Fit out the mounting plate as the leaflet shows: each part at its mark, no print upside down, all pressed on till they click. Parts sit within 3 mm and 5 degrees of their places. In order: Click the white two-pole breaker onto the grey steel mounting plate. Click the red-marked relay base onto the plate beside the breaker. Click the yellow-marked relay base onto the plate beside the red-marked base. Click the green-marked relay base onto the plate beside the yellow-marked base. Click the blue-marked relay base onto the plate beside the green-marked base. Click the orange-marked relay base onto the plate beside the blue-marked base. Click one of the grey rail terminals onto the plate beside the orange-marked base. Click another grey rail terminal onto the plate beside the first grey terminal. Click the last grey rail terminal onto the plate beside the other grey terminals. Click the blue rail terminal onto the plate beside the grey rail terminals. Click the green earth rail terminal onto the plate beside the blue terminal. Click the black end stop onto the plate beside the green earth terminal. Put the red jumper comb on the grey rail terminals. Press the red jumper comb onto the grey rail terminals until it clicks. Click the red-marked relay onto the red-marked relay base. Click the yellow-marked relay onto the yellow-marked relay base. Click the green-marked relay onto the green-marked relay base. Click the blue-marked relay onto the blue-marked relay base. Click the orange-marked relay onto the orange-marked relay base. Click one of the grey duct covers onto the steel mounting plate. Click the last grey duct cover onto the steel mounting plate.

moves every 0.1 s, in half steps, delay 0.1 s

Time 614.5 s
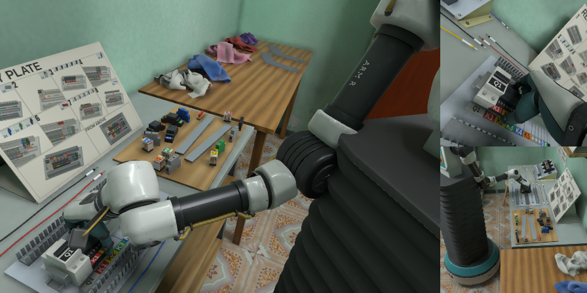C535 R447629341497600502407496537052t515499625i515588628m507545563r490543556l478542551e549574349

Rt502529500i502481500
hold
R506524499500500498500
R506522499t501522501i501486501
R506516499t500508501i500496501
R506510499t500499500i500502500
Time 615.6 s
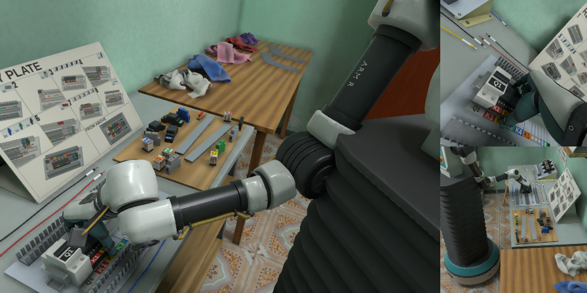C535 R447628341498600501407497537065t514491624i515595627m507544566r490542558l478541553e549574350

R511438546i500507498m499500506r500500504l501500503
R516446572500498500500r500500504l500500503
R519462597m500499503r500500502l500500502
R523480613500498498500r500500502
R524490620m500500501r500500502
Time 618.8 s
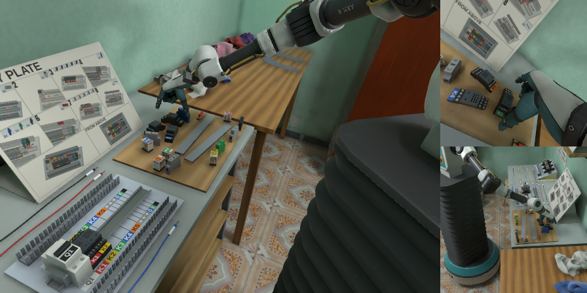C535 R471620472499600500405499531072t515488623i515605624m506544574r490540566l478539560e561531440

hold
R502516498t500504501i500493501
R502534498
R502540496t500505501i500496501
R503528494500498498500t500504500
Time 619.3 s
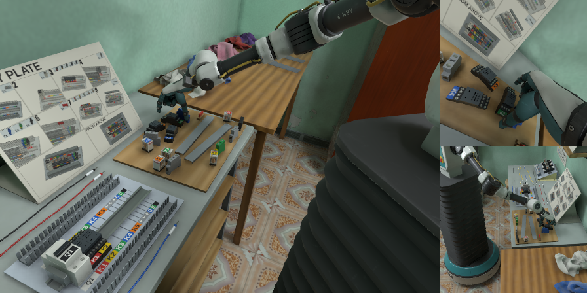C535 R471625472499600500405500531065t515492624i515599625m506544574r490540566l478539560e560536438

R503518494
R503510494
hold
hold
hold
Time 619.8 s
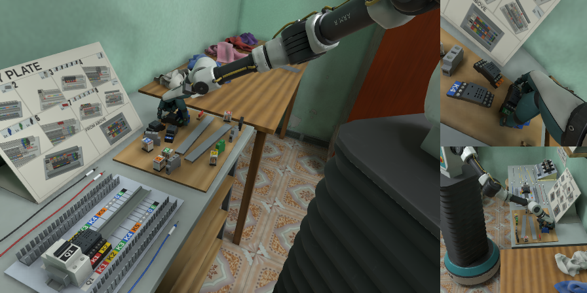C535 R471630472500600500405500530061t515495624i515599625m506544574r490540566l478539560e558542434

Rt500513500i500488500
R500496496t500514500
Rt500512500i500490499
Rt500504501i500497501
Rt500514501i500486502m500500497r500500497l501501498
Rt501525499i502475500
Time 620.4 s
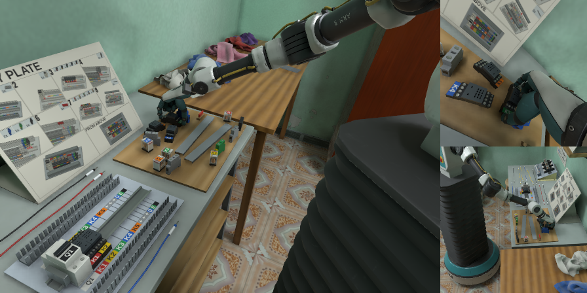C535 R471630472500600500405500530050t515503624i515592625m506544574r490540566l478539560e558542434

Rt501527498i502473499m500500497r500500497l501501497
Rm500500497r500500497
Rm500500497r500500497l500500498
Rm500500497r500500497l500500498
Rm500500497r500500497l500500498
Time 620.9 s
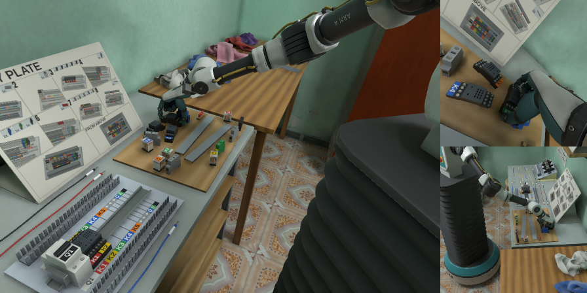C535 R471630472500600500405500530049t515504625i515591626m506544569r490540561l479540556e558542434

R502492496
R501482494m500500497r500501497l500501498
R499468488
R497446471500502500500
R494432451t502526498m500501498r500501499l500501498
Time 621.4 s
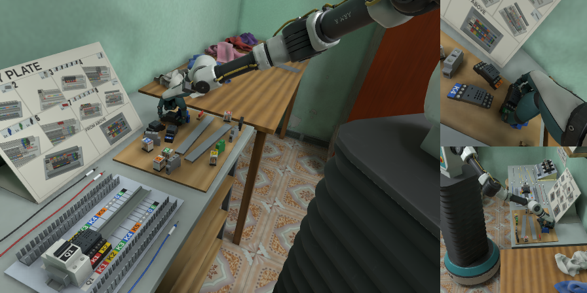C535 R471627471500600500405500530049t515504625i515591626m506544565r490541557l478541553e559540436

R490436418
R487454392
R485474373498502500500r499501499
R481486371498504502500
R480492367
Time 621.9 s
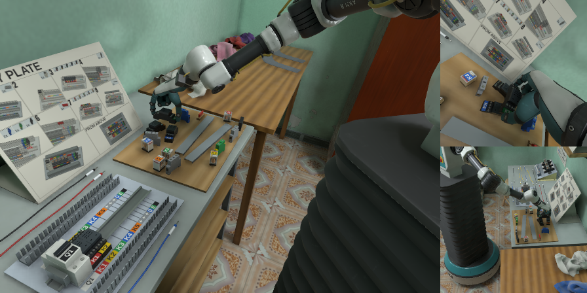C535 R468615451500600500405500531049t515504625i515591626m506545563r490542556l478542551e562526443

R482496367500502500500
R480496367500502500500
R480498367
R478498366498502500500
R478498366
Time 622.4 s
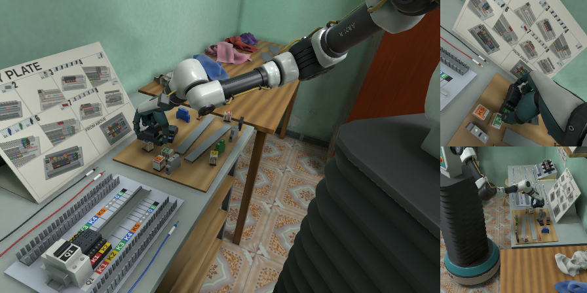C535 R463615417499600500406499533049t515504625i515591626m506545563r490542556l478542551e565553427

R478498366500502500500
R480498367500502500500
R481498369500502500500
R481498369500502500500
R479502369500502500500
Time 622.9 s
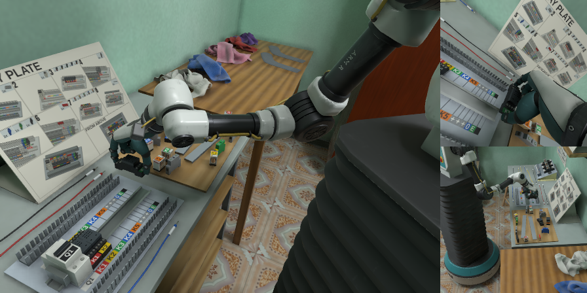C535 R457615383499600499406500535049t515504625i515591626m506545563r490542556l478542551e559575391

R479508373500502500500
R483526385
R487544404500502502500
R492546433
R495536457
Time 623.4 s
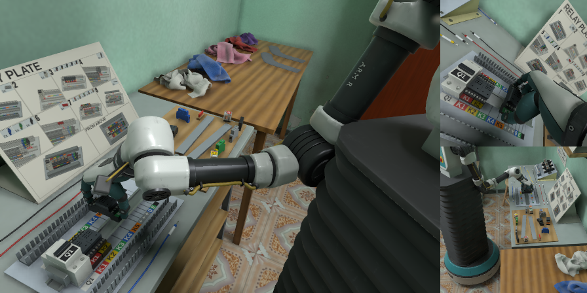C535 R452620353500600499407500537049t515504625i515591626m506545563r490542556l478542551e554577359

R498518480
hold
hold
R502496498
hold
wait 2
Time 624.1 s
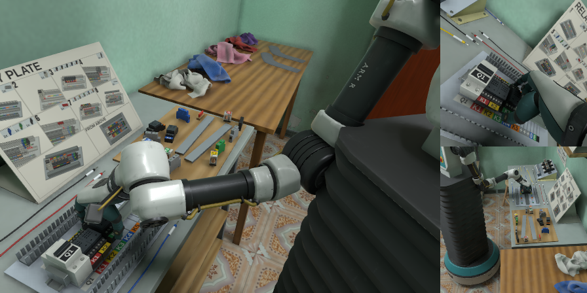C535 R451626347499600499407499537049t515504625i515591626m506545563r490542556l478542551e554577355

R502498502
hold
R502498502
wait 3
R501502494502498498500t502528497i501472498r500501500
R499506490504498498500t502529497i501471498
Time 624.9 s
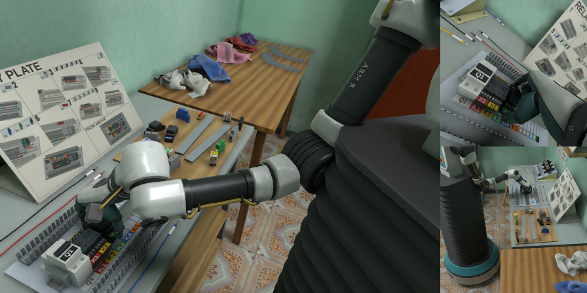C535 R451626348499600499407499537049t515504625i515591626m506545563r490542556l478542551e554577355

R499510492504498498500
R500514496i502470498
R500516500
R500516500
R504520500
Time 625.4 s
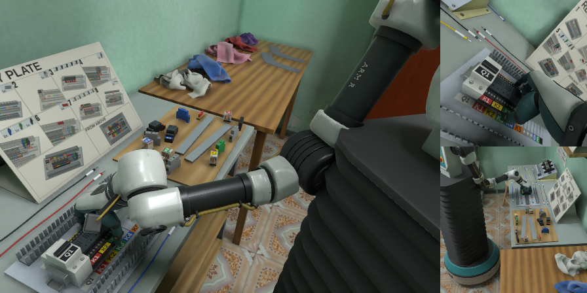C535 R451629347500600501407499536049t516504625i514591626m506545563r490543556l478542551e552576354

R504526500
R504526500
R504524500
hold
hold
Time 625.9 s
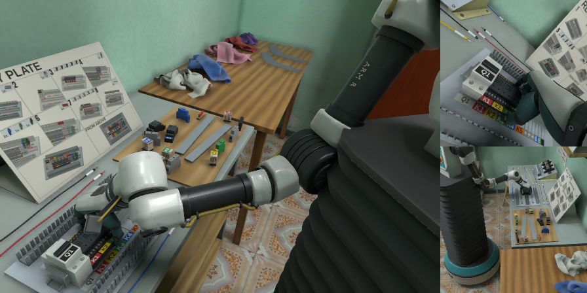C535 R450630347499600501407499536050t515503624i514589626m506545563r490543556l478542551e552576354

R506516501t500516500i501486500
R506510499t500501500i500501500
R504506498t500498500i500502500
R504498500t500496500i500503500
R504482502t500489500i500509500m500499503r500499502l500499501
R505468507500502500500t500486498i501513498m500499507r500497503l501497503
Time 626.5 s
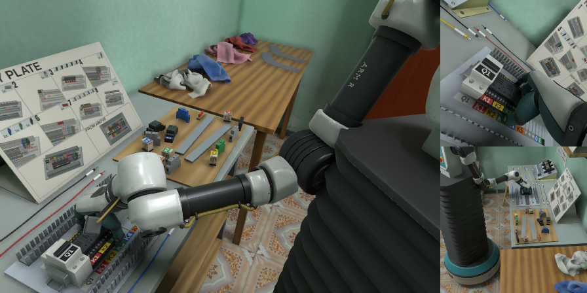C535 R451631347500600501407500536054t515500624i514593626m506545563r490543556l478542551e552576354

R510450521500510500500t500491498m500498507r500499505l500499504
R511438542500516502500t500497499i501504499m500500506r500499503l500499503
R516442570500526502500m500500505r500500502l501499505
R521458593500534500500r500500502
R527476612500542498500r500500502l501500504
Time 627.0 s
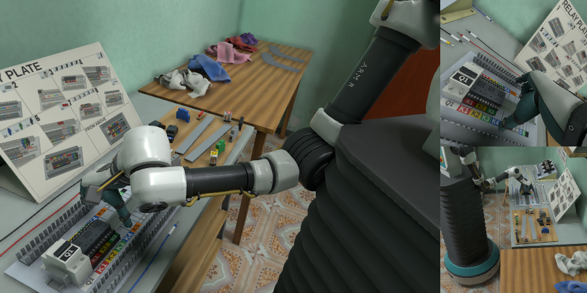C535 R453619356499600501411499546072t515488623i515605624m506543572r490541561l478539556e554577359

R528490620500546498500r500500502l500500502
R528496622500546500500r500500502
R528496622500546500500r500500502
R528496620502546500500r500500502
R528496622502546500500
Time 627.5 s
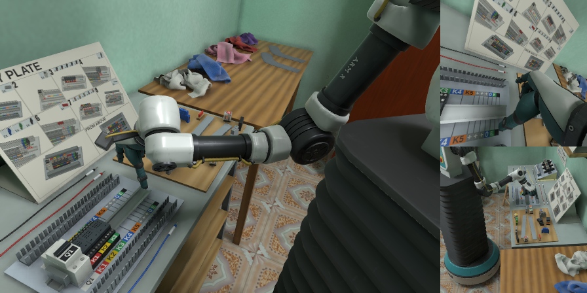C535 R459617386500600500435500576072t515488623i515605624m506543574r490541564l478539559e555577380

R530498622500546498500
R528496622500546498500
R528496622500546500500
R528496620500544500500
R528496620500544500500
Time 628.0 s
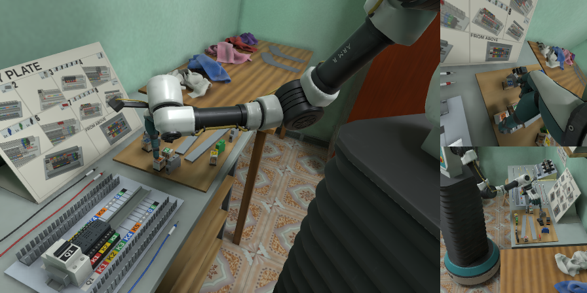C535 R466617418500600500471500596072t515488623i515605624m506543574r490541566l478539559e555569402

R528496618500544498500
R524500602502540498500
R520506583502532500500
R514514556500522500500
R508516535500514500500
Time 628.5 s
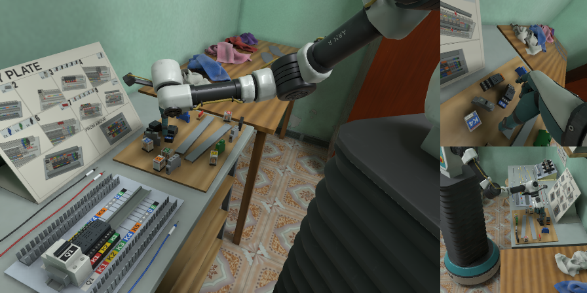C535 R472618446500600499507501600072t515488623i515605624m506543574r490541566l478539559e552559417

R504510515
hold
hold
hold
hold
R500518496t500507502i500496502
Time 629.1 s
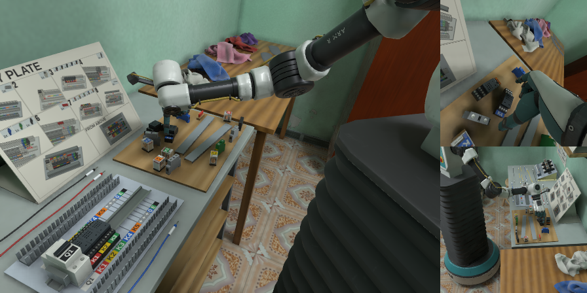C535 R473620451500600499513501599072t515488623i515605624m506543574r490541566l478539559e551558417

R501536494502500498500
R501538494t500506501i500495501
R500526496t500504501
R502518498t500512502i500492502m500500498r500500499l500501498
R500512500t500503501i500502500m500500501r500499500l501500500
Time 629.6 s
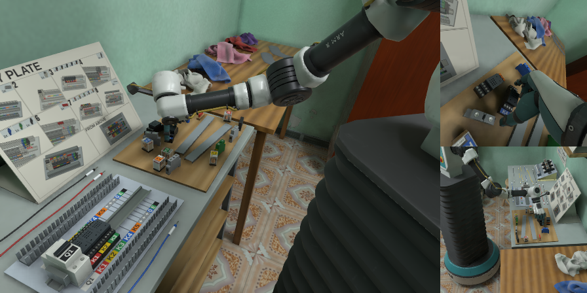C535 R474628450501600500513500599060t515495625i515596626m506543574r490541566l478539559e549561411

R500504500t500510501i500494501m500500499r500500499l501500499
Rt501518501i501484502m500500497r500500497l501500497
Rt501523500i501479501l501500497
Ri501481501m500500497r500500497l501500497
Rt500521500i500483501m500500497r500500497l500500498
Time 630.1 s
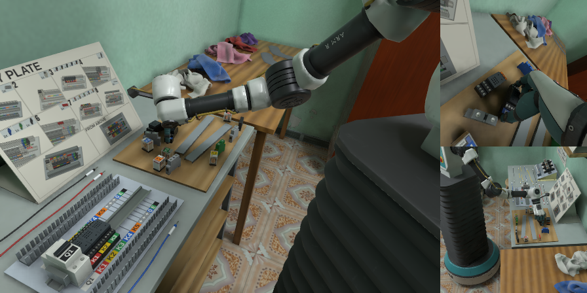C535 R473630450501600500513500599050t516502626i515591628m506543571r490540563l479539556e548562410

Rt500521500i500482501m500500497l500500498
Rt501522499i501480500m500500497r500501497l500500498
hold
Rm500500497r500501497l500501498
hold
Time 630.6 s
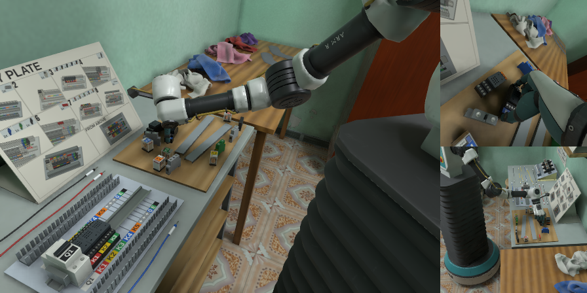C535 R473630450501600500513500599049t515504626i515591627m506543566r490541559l479539553e548562410

hold
R500484498t500521500i501480501m500501498r499501499l500501499
R501470494
R498450484500494500500
R496438469500488502500t501522499i501478500m500501500r500501499l500501500
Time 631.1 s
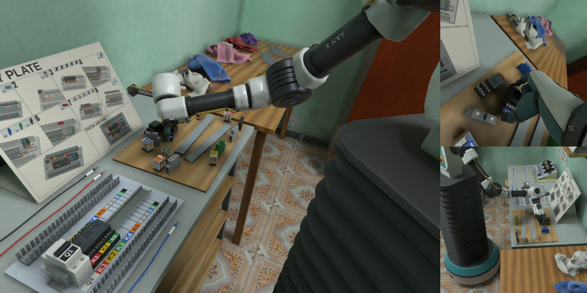C535 R473627450501600500513500599049t515504626i515591627m506544563r490542556l478541551e549562411

R490438444500478500500
R485450424502470500500
R480470401502462500500
R477488385500456500500
R476496378500454500500
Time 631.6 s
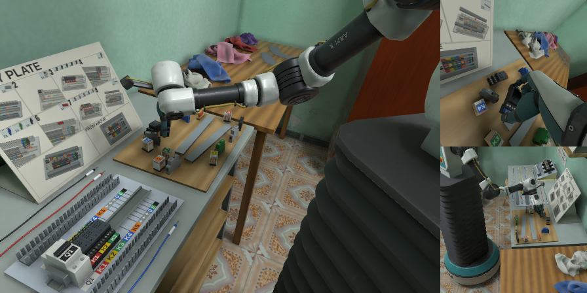C535 R470615435500600501491499600050t515504626i515591627m506545563r490543556l478542551e554562413

R476496378500452500500
R476496378500452500500
R476498378502454500500
R474498378502454500500
R474498378500452500500
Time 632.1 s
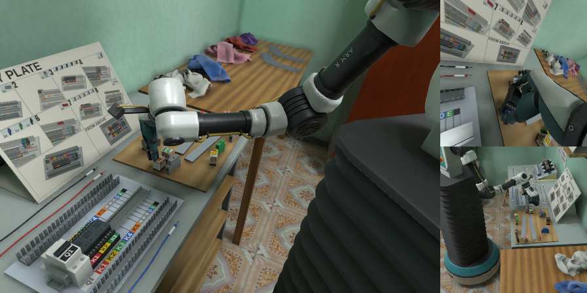C535 R464615404500600502452498588049t515504626i515591627m506545563r490543556l478542551e556573393

R476498378500452500500
R478498381500452500500
R476504380500454500500
R477514385500456500500
R482532399500462500500
